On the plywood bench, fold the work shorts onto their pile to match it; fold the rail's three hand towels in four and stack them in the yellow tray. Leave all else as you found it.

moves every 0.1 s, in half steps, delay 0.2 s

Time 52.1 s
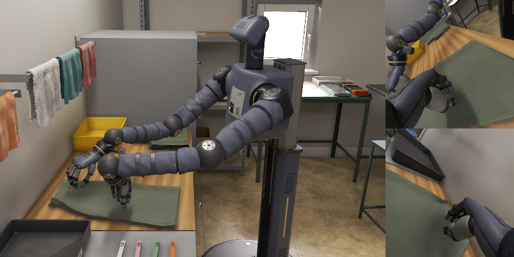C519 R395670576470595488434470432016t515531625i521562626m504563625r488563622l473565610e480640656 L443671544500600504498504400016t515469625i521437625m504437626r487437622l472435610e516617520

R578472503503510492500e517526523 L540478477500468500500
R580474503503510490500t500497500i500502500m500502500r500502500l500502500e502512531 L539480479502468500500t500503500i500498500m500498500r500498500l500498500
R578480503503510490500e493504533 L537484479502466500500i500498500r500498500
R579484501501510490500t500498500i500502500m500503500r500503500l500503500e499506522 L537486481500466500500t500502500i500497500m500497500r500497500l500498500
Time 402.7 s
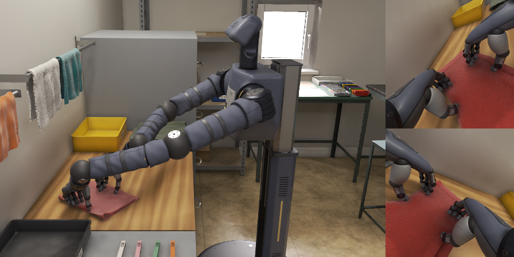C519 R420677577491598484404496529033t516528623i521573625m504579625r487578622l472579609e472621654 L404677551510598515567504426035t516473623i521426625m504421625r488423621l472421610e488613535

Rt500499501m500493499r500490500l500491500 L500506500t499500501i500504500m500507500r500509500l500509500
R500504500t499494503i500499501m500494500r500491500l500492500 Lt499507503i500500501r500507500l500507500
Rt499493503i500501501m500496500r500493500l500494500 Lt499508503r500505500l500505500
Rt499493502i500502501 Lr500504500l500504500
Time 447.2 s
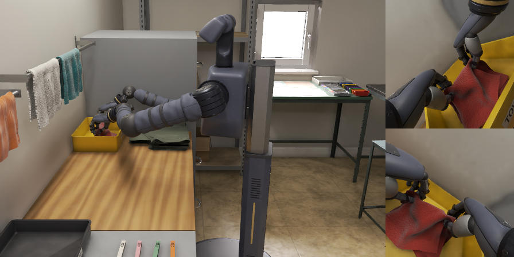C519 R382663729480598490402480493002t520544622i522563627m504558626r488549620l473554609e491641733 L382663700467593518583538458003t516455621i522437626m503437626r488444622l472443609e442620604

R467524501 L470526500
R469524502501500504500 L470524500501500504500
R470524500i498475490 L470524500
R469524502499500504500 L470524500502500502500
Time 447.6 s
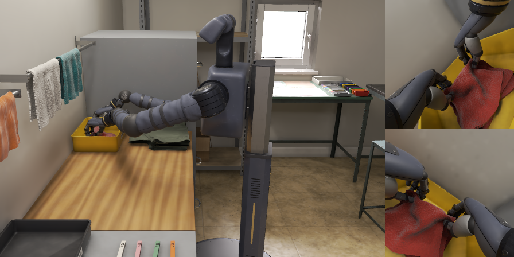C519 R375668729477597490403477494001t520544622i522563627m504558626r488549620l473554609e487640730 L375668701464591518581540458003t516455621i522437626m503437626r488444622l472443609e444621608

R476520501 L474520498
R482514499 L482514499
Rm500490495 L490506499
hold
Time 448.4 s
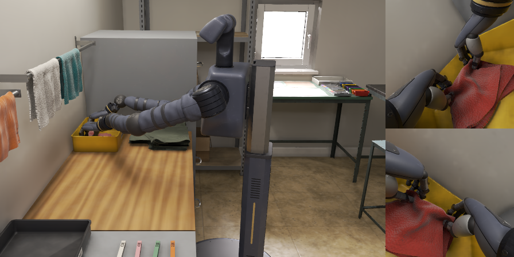C519 R369673730476596489403475494001t522544622i525563627m503557625r488549620l473554609e482637727 L370673700463591519581541458003t516455621i522437626m503437626r488444622l472443609e446622612

Ri495476491
Rt497520490i495480493m501493497r500502501l500501500
R500502500t495504498i497489496m501498499r500507501l500505500 Lt503477488m501513495
Rt495492501i500494498m501502500r500510502l500507500 Lt502484493i498517494m501511496l500499500
Rt494490502i501495498 L500502500t500498500i498510498m501507498r500498500l500497500
Rt494491502i500495499m500502501 Lt499508503i499505499m501504498r500496500l500496500
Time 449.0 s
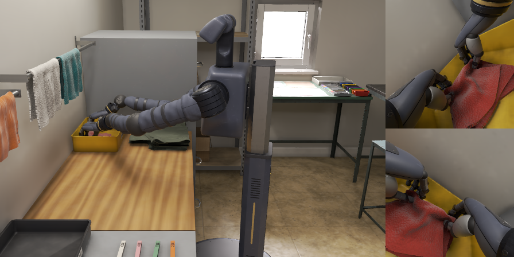C519 R369673730476596489403475494002t520543623i521563627m504557625r488553621l473557609e482637727 L370673700463591519581541458003t516455621i522437626m503437627r488444622l472443609e446622612

R500500500t495491501i500499499m500504500r500505500l500504500 Lt499513503i499502499m501501498r500493500l500494500
Rt496493500m500505500 Lt499513502r500495500
R502500500t498494500i500502499m500503500 Lt499511501
Rt499497500i500502500m500501500 Lt499509501i500501499
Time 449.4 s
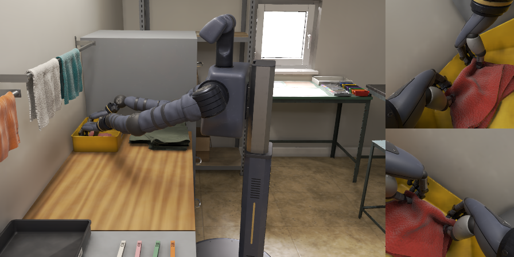C519 R369673730476596489403475494014t514531625i521559625m504561625r488561622l473563609e482637727 L369673700463591518581541459011t516464624i521438626m504438625r488439622l472438609e446622612

Rt500495500i500504500m500502500r500503500l500503500 Lt499510501i500498499m500497500r500497500l500496500
R500498500i500504501 L502500500t499510501
Rt501494500i500506500m500505500r500505500l500506500 Lt499512500i500495500m500495500r500495500l500495500
R502498500i500504500 L502500500t499511501i500496501l500496500
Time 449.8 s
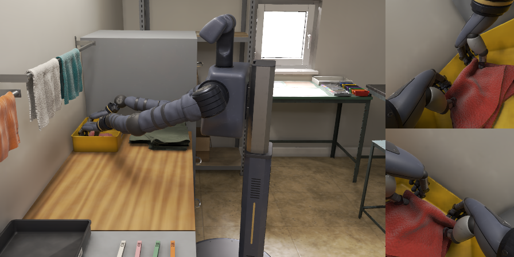C519 R369673730476596489403475494022t513527624i521563625m504564625r488564622l473566609e482637727 L370673701463591518581541458018t515470624i521437625m504437625r488436622l472434609e446622612

R502494500t501496500i500504500m500504500r500504500l500504500 L502496500t499511501i500496501m500496501r500496500l500496500
R504478501t501497500m500502500 L504480501t500510501m500498500l500498500
R502456498i500502500m500502500r500502500l500502500 L504458499t500509500i500498500m500498500r500498500l500498500e484480482
R504434499500502502500t501501500 L506436497502500502500t500506500e479474475
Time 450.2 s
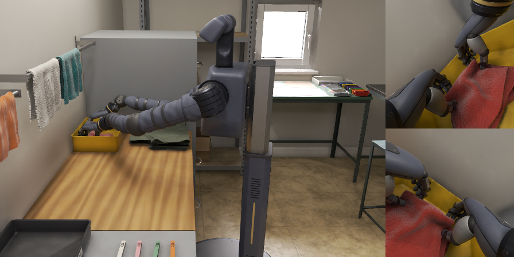C519 R370672730476596489403475494032t514522624i521568625m504569625r488569622l473571609e483637728 L370672701463591518581541458031t514478624i521432626m504432625r488431622l472429609e445622611

R508424497501502504500i500502500m500502500r500502500l500502500 L511424493504498503500t500499500i500498500m500498500r500498500l500498500e478472469
R517426494501502506500 L520424489503498505500t501494500i500498500e479476463
R521432491501502506500t500499500i500502500m500502500r500502500l500502500 L529432482503496505500i500497500m500498500r500498500l500498500
R528438488501502506500t500499500 L536438475505496505500i500498500m500498500
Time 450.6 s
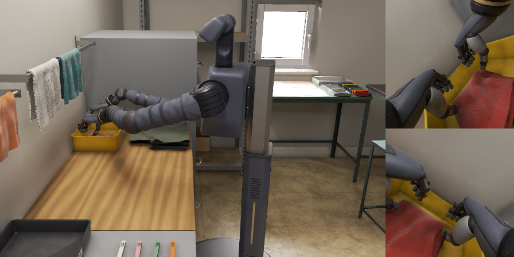C519 R371658729473596490404473494034t515522624i521570625m504571625r488571622l473573609e484636731 L372658700461590520581543460039t514484624i521430626m504430625r488429622l472427609e441616605

R530440486501502508500i500502500m500502500r500502500l500502500 L540440471505498505500t500499500i500498500m500498500r500498500l500498500
R532444486501502510500t500499500m500501500 L543444470503498505500
R534444487503502510500m500501500r500502500 L543446470501498504500t500501500i500499500m500498500r500498500l500498500e489484462
R538450485505502511500t500499500i500501500 L542448472499498504500m500499500e489478464
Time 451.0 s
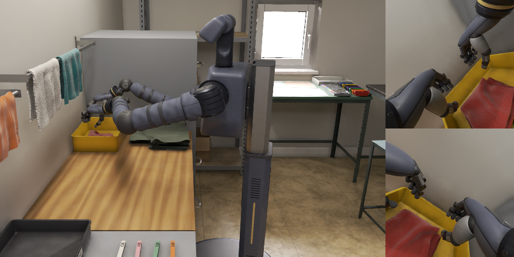C519 R377644727467594492406467496036t515521624i521572625m504573625r488573622l473575609e489639734 L380645694458588522580548463037t515479624i521427626m504428625r488427622l472425609e438615594

R542450486505502511500t500498500i500501500m500501500l500501500 L543448470499498504500t500502500i500499500m500499500
R547452484503502510500m500501500 L545452468500498502500
R547450482502500512500i500501500m500502500r500501500l500502500 L547452466501498504500i500499500m500499500r500499500l500499500
R551456483502500512500m500501500 L549454465501498504500t500501500i500499500m500499500
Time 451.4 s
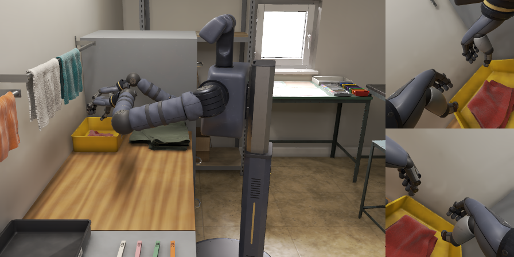C519 R384635724461592495408460496038t515520624i521574625m504573625r488574622l473576609e493641735 L388635689455586522579550465038t515480624i521427626m504426625r488426622l472424609e436612589

R553460483503502510500t500499500i500501500m500501500r500501500 L547458464499496504500t500501500i500499500m500499500r500499500l500499500
R545466484503502508500 L541468469m500499500e497484481
R532478488503500506500 L529478478e497486481
R517490494 L516488488500500500500
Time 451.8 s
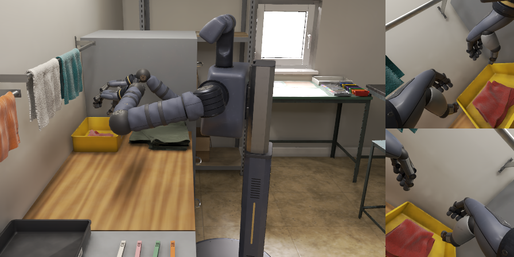C519 R395624720452588497413452497041t515519624i521575625m504575625r488575622l473577609e500645738 L399624680451585521578553467041t515481624i521425626m504425625r488425622l472423609e435609581

hold
hold
hold
R500498500 B499500500
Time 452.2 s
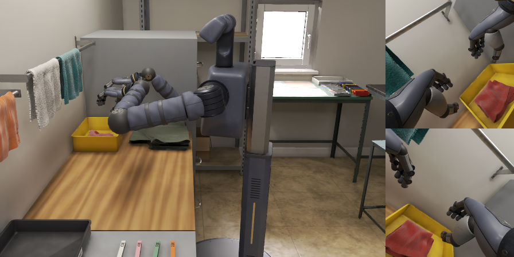C519 R399622719450586498414450496042t515519624i521575625m504575625r488575622l473577609e501645739 L402622678451585521578553467042t515481624i521425626m504425625r488425622l472423609e435608580

L500500500 B490500500
B475500500
B461500500
B454500500
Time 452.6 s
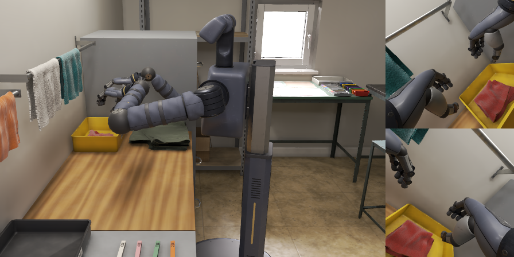C519 R400622719450587498413450496042t515519624i521575625m504575625r488575622l473577609e505645738 L403623678451585521578553467042t515481624i521425626m504425625r488425622l472423609e440608579

B455500500
B465500500
B483500500
B496500505
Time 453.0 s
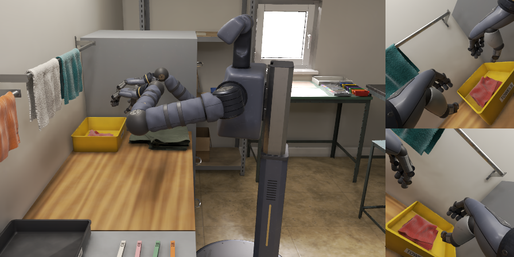C519 R421621714449586498414449496042t515518624i521575625m504575625r488575622l473577609e523645734 L424621673451584521577554467042t515481624i521425626m504425625r488425622l472423609e457608575

B501500516
B501500530
R503494492 L505496495 B501500543
L503496492 B500500554
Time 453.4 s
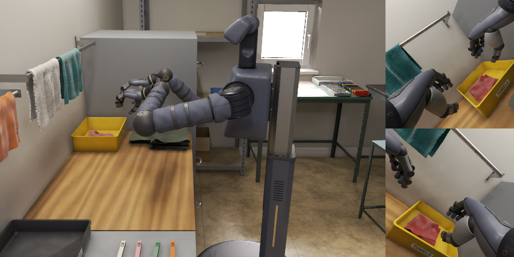C519 R419622712450587497414450495042t515518624i521575625m504575625r488575622l473577609e522645733 L423623671451585520579553468042t515481624i521425626m504425625r488425622l472423609e459608573

B500500564
B500500571
R500502498 L500500498 B500500575
B500500577
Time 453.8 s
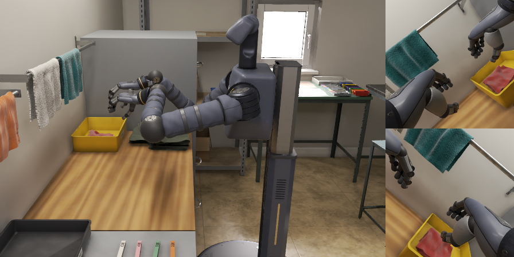C519 R407622684451587488416450479042t515518624i521575625m504575625r488575622l473577609e501645721 L418622644448585511583553483042t515481624i521425626m504425625r488425622l472423609e473608551

R502498498 B500500577
B500500574
B500500568
B500500560
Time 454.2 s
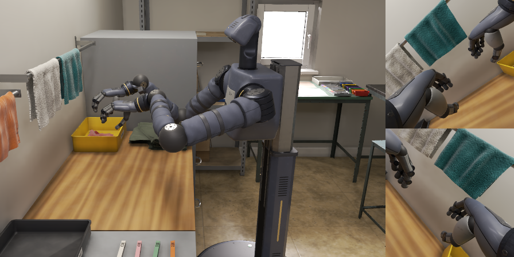C519 R399622646455587478423450461042t515518624i521575625m504575625r488575622l473577609e482645703 L419622609447585499585553502042t515481624i521425626m504425625r488425622l472423609e493608532

B500500551
B500500540
R499500504 L499500504 B500500527
B500500513
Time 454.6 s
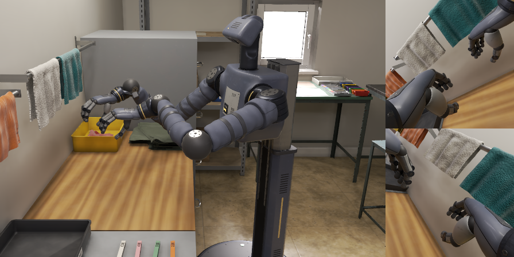C519 R398622616460587470431450448042t515518624i521575625m504575625r488575622l473577609e472645689 L424622584448585490583553516042t515481624i521425626m504425625r488425622l472423609e509608521

R499500506 L499500506
hold
hold
hold
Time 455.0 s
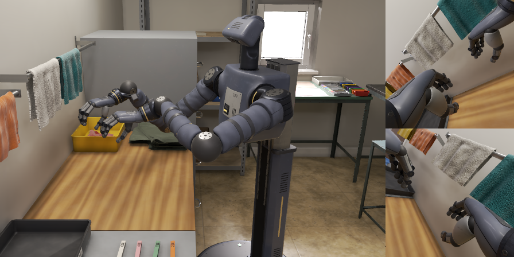C519 R399622611461587469433450446042t515518624i521575625m504575625r488575622l473577609e470645687 L426622580448585488582553519042t515481624i521425626m504425625r488425622l472423609e511608520

hold
hold
hold
R500498500 L500498500
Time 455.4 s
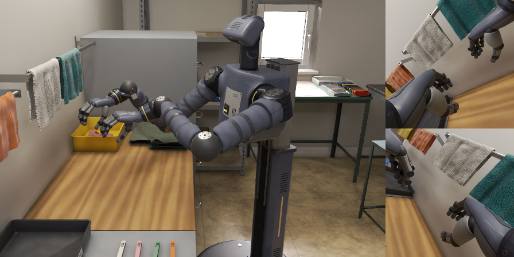C519 R399622611461587469433450446042t515518624i521575625m504575625r488575622l473577609e470645687 L426622580448585488582553519042t515481624i521425626m504425625r488425622l472423609e511608520

R500486500e500486500 L500486500e500486500
R500470500e500470500 L500470500e500470500
R502456500e500458500 L502456500e500458500
R502458500e500458500 L502458500e500458500
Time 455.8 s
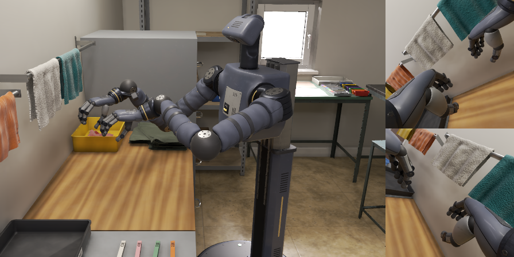C519 R399619611461587469433450446042t515518624i521575625m504575625r488575622l473577609e470642687 L426619580448585488582553519042t515481624i521425626m504425625r488425622l472423609e511605520

R502466500e502466500 L500466500e500466500
R500484500e502482500 Le500482500
L500498500
hold
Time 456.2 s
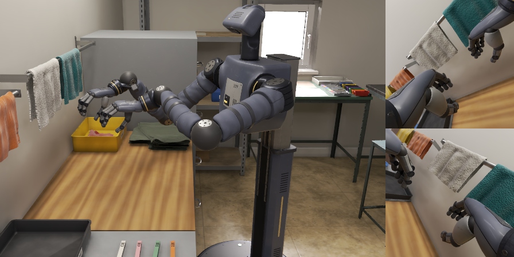C519 R399611611461587469433450446042t515518624i521575625m504575625r488575622l473577609e470635687 L426612580448585488582553519042t515481624i521425626m504425625r488425622l472423609e511598520

hold
hold
R508484515500506502500 L501482508500506500500
R516468532500512502500i500501500r500501500 L500466516500514502500i500499500r500499500l500499500
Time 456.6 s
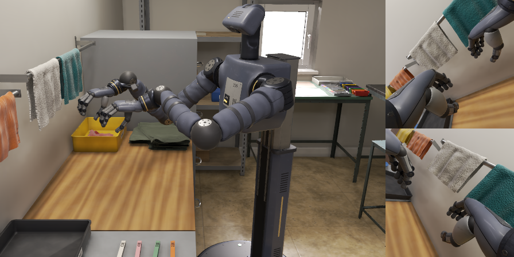C519 R399612611461587469433450446042t515518624i521575625m504575625r488575622l473577609e470635687 L426612580448585488582553519042t515481624i521425626m504425625r488425622l472423609e511598520

R523448550497518504500 L497446524500522502500
R526434560497522506500 L494432531500528502500
R523426566499524506500 L489424533501530504500e497456492
R519428563499526506500t500499500m500501500l499501500 L485426532501530504500t500501500m500499500
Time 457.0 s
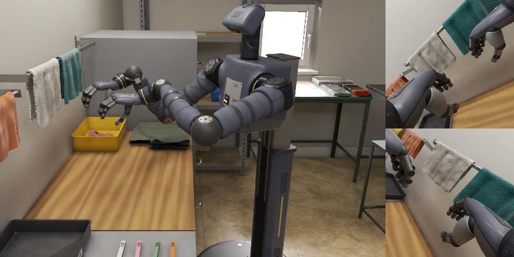C519 R402604619456585472429448453042t515518624i521576625m504575625r488576622l473577609e470635689 L425604584446584494584554509042t515481624i521424626m504425625r488424622l472422609e511595519

R516430559497526506500 L480428527502530502500
R513430554497526504500 L478428529500532502500
R509428552499526504500 L476428527500532502500
R507428548499526506500i500501500r500501500l500501500 L474430527501532504500t500501500i500499500r500499500l500499500
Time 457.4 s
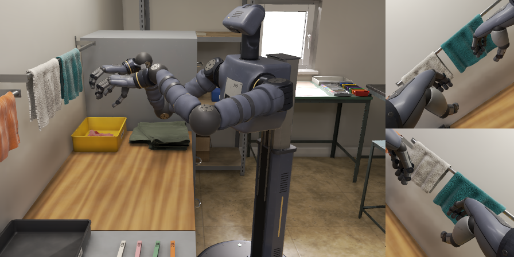C519 R406586634447583480423444470043t515518624i521576625m504576625r488576622l472578609e465628692 L421586592445583508582556488043t515482624i521424626m504424625r488424622l472422609e509584519

R504430545497524506500 L470430524501530504500
R502432541497524506500t500499500m500501500r500501500 L469428522501528504500t500501500m500499500l500499500e490454517
R501432538499522506500 L469428522501526504500
R499430534499518508500t500497500i500502500m500502500r500502500l500502500 L467430522503520506500t500502500i500498500m500498500r500498500l500498500
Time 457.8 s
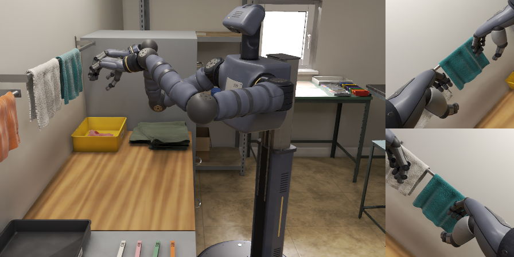C519 R407571644441580489421440486044t515518624i521577625m504576625r488577622l472579609e459618691 L415571598446582521576558470045t515483624i521423626m504423625r488423622l472421610e507575522

R489424535499506510500 L462424523505502511500
R477418535498494514500t500497500i500503500m500503500r500503500l500503500 L456420522504484515500t500503500i500497500m500497500r500497500l500497500
R461418535498488516500 L448418523506476517500
R451424531498488516500t501497500i500503500m500503500r500503500l500503500 L442424524505474519500t500503500i500497500m500497500r500497500l500497500
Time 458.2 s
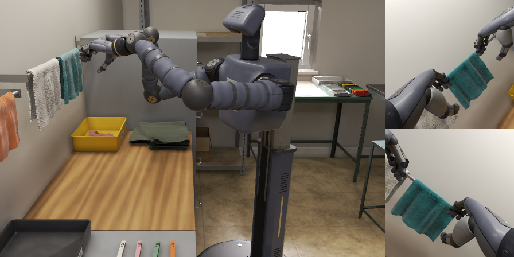C519 R404555652435575492425434491049t514515624i521579625m504579626r488579622l472581609e454607691 L406555602441577525571564469049t515485624i521421626m504421625r488421622l472419610e502567531

R446442523498488514500 L439442520505474519500e476468569
R444464512498490514500 L439466518506478517500e483470562
R439500500499494510500t500499500 L437502515505486511500e489478553
R439532491 L438532513e489484549
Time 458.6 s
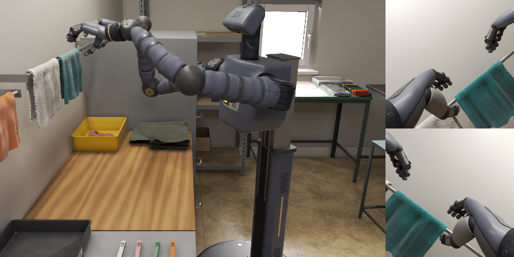C519 R393542657429568485433427486054t515512624i521581625m504581626r488582622l472584609e453602693 L393542607429568516567573484054t515487624i521419626m504418625r488418622l472416610e498560545

R447548489 L446546509e493492537
R461546488 L461544505e494502525
R481528491 L482526501e496502514
hold
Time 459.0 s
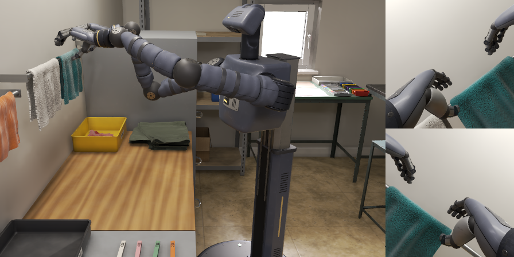C519 R382550655428567484434426485055t515512624i521581625m504582626r488582622l472584609e455608692 L382550609427567515566574486054t515488624i521419626m504418625r488418622l472416610e496558553

R502498498 L504498499
L502500498
R500500500
hold
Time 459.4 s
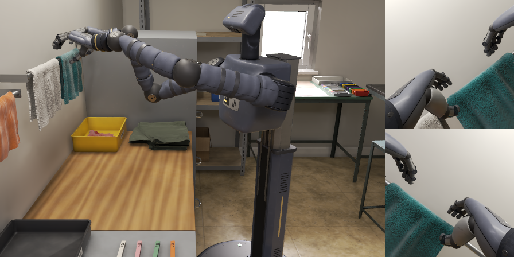C519 R381551654427567484435426485055t515512624i521581625m504582626r488582622l472584609e455609692 L382551609427567515565574486054t515488624i521419626m504418625r488418622l472416610e496558554

hold
L500500500
hold
hold
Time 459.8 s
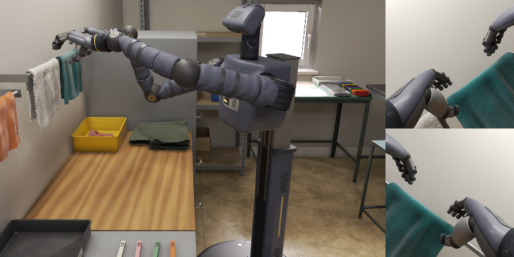C519 R381551654427567484435426485055t515512624i521581625m504582626r488582622l472584609e455609692 L381551609427567515566574486054t515488624i521419626m504418625r488418622l472416610e496558554

hold
R498502500500500502500t500504500i499498500m500499500r500498500l500498500 L498500500t501496500i500501500m500501500r500502500l500502500
R496504499497500504500t500510500i499495500m500497500 L496504499501500504500t501491500i500504500m500502500
R494506499497500506500t500505500i500498500m500498500 L494508501501500506500t500497500i500502500m500501500
R492508499499500506500t500501500i500499500m500498500r500498500l500497500 L492508501501500506500m500502500r500502500e498504502
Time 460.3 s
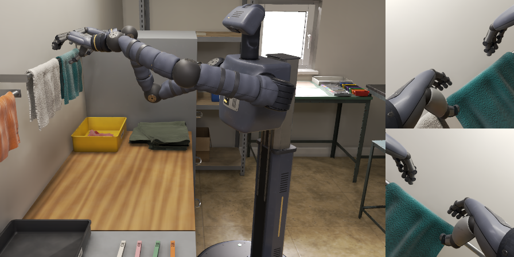C519 R380552654427566484436425486049t515515624i521579625m504580626r488581622l472583609e455610692 L381552609427566515565575487050t515484624i521420626m504419625r488419622l472418610e496559554

R492508497499500506500i500499500m500498500r500498500l500498500 L492508503501500506500i500501500m500503500r500502500l500502500e499500504
R492508499499500506500i500499500 L494508503501498506500
R492508499499500506500t500499500 L494508503501500506500
R492508499497500506500t500502500i500498500m500498500r500497500l500497500 L494508501501500504500t500498500i500503500m500502500r500503500l500502500
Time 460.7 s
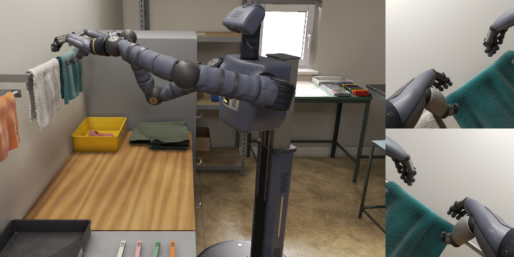C519 R379553654424562483439422487046t515517624i521578625m504578626r488579622l472580609e457613692 L379553610424563515561578488047t515484624i521422626m504422625r488421622l472419610e495560555

R492510497497500504500t500506500i500497500 L494510501501500504500t500494499i500504499l500503500e498510502
R492508497499500506500t500502500i500498500m500498500l500498500 L494508503501500506500t500498500i500502500m500502500l500501500e497508504
R494508499499500506500t500507499i500496499m500497499r500494500l500494500 L494508503501500506500t501492499i500504499m500503499r500506500l500506500e497506506
R494508499499500506500t500498500i501500500m500499500r499500500l500500501 L494508503501500506500t500502500i500499500m500501500r500500499l500501500
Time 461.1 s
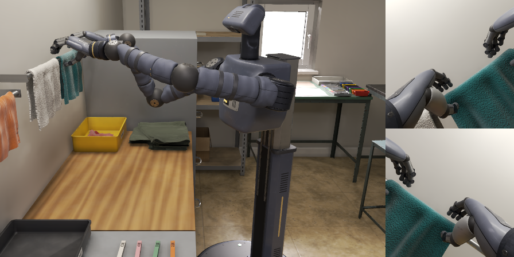C519 R377555654421559482442419487040t515520624i521575625m504576625r488576622l472578609e458616692 L377555610421559516558580488041t515480624i521425625m504424625r488424622l472422610e494562555

Ri500501500r500501500l500501500 Li500499500r500499500
Rm500501500l500503500 Lr500497500l500497500
L500498498m500499500
hold
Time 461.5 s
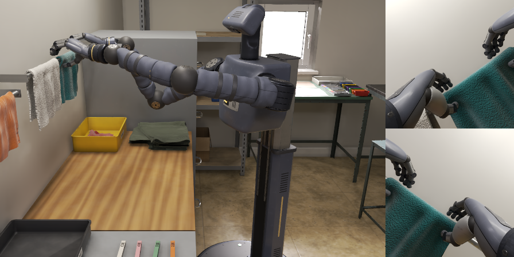C519 R376556653420557482444418488041t515519624i521575625m504575625r488575622l472577609e459617692 L376556611420557516556582489042t515481624i521425625m504425625r488425622l472423610e494564556

hold
hold
L502498500
hold
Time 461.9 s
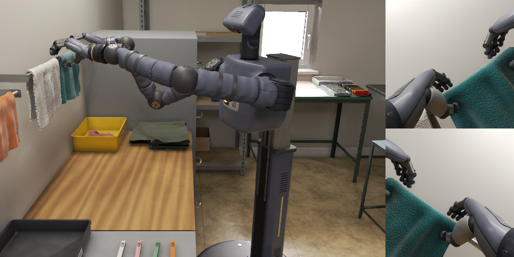C519 R376556653420557482444418488042t515518624i521575625m504575625r488576622l472578609e459617692 L376556611420557516556582489043t515482624i521425625m504424625r488424622l472422610e494564556

hold
hold
hold
Rt500505500i500497500m500496500r500496500l500496500 Lt500496500i500503500m500504500r500504500l500503500
